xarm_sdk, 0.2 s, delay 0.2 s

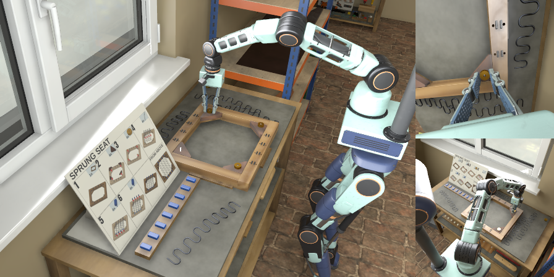R 644 30 81, 0 0 -100, 99 14 0, 26. Base. Camera 125 1468 1070, 27 -75 -60, -93 -38 5
arm.set_servo_cartesian([643.7, 30.2, 81.0, -179.9, 0.3, 98.3])
arm.set_gripper_position(158)
base.move(0.0, 0.0, 0.0)

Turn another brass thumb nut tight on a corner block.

arm.set_servo_cartesian([643.3, 32.3, 80.9, -180.0, 0.2, 69.5])
arm.set_gripper_position(96)
base.move(0.0, 0.2, 0.0)
